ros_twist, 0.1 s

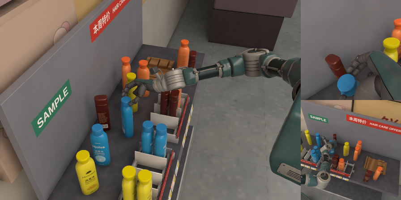R 691 -83 212, 35 68 -64, 89 -46 0, 48, tips 15 16 124, 24 78 125, 6 79 125, -10 40 65, -21 39 59. Base. Camera 119 600 975, 42 -63 -65, -83 -56 1

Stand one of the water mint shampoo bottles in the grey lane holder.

twist: {linear: {x: 0.003, y: 0.009, z: -0.016}, angular: {x: 0.00, y: 0.00, z: 0.00}}
gripper: {position: 0.041}
thumb: {thumb_x: -0.004, thumb_y: -0.050, thumb_z: 0.009}
index: {index_x: 0.004, index_y: 0.025, index_z: 0.009}
middle: {middle_x: 0.000, middle_y: 0.018, middle_z: 0.008}
ring: {ring_x: 0.000, ring_y: 0.002, ring_z: 0.025}
little: {little_x: -0.002, little_y: 0.000, little_z: 0.010}
cmd_vel: {linear: {x: 0.000, y: 0.000}, angular: {z: 0.00}}
